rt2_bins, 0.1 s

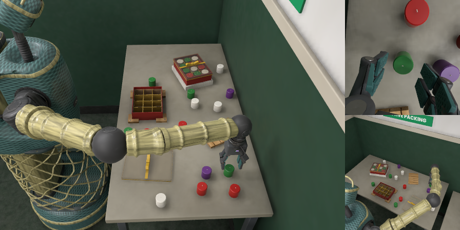R 948 -327 83, 1 0 -100, -100 -5 -1, 62. Base. Camera 698 -1057 1098, -1 71 -71, 100 2 1

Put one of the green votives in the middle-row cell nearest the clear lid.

0 128 128 122 128 128 128 114 128 128 128
